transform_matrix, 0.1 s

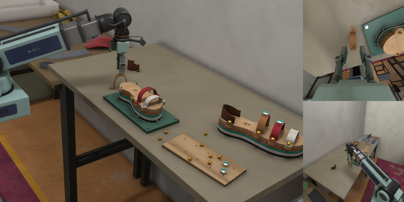R 539 -210 95, 0 0 -100, -35 -94 0, 36. Base. Camera -331 -1505 795, 56 68 -48, 80 -60 7
matrix: 0.936 -0.352 0.003 0.539 -0.352 -0.936 -0.003 -0.210 0.004 0.001 -1.000 0.095; gripper: 0.036
base: 0.000 0.000 0.000

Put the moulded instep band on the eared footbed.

matrix: 0.936 -0.351 0.000 0.539 -0.351 -0.936 0.002 -0.210 0.000 -0.002 -1.000 0.093
